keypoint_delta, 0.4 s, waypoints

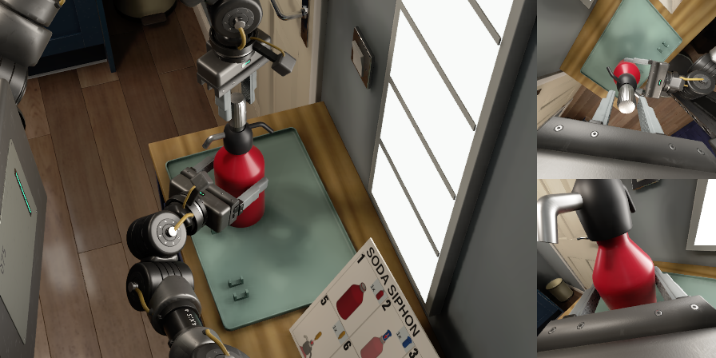R -49 1216 922, 60 21 77, 79 0 -62, 83. L -49 1041 922, 0 100 0, -70 0 -72, 40. Camera 2100, 0 80 60, 100 0 0

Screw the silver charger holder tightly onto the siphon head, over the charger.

R500500501507499494494498504 L499501500499499528504499472
